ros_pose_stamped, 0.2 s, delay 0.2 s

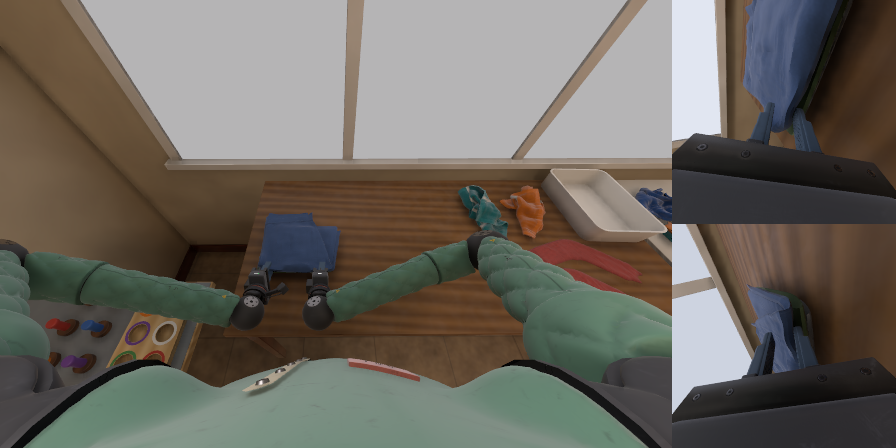R 495 51 61, 87 1 -50, -50 -1 -87, 28. L 494 242 62, 86 0 -50, -50 -1 -86, 28. Base. Head 0 52. Camera 136 4 793, 61 0 -79, 0 -100 0
right_pose: {position: {x: 0.4951, y: 0.0510, z: 0.0611}, orientation: {x: -0.616, y: 0.610, z: -0.352, w: 0.354}}
right_gripper: {position: 0.0276}
left_pose: {position: {x: 0.4944, y: 0.2417, z: 0.0624}, orientation: {x: -0.615, y: 0.611, z: -0.353, w: 0.352}}
left_gripper: {position: 0.0276}
base: {forward: 0.0000, left: 0.0000, turn_left: 0.000}
head: {pan: 0.000, tilt: 0.908}

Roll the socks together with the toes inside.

right_pose: {position: {x: 0.4584, y: 0.0510, z: 0.0683}, orientation: {x: -0.616, y: 0.615, z: -0.349, w: 0.348}}
right_gripper: {position: 0.0320}
left_pose: {position: {x: 0.4578, y: 0.2414, z: 0.0686}, orientation: {x: -0.617, y: 0.614, z: -0.346, w: 0.349}}
left_gripper: {position: 0.0326}
base: {forward: 0.0000, left: 0.0001, turn_left: 0.000}
head: {pan: 0.002, tilt: 0.907}
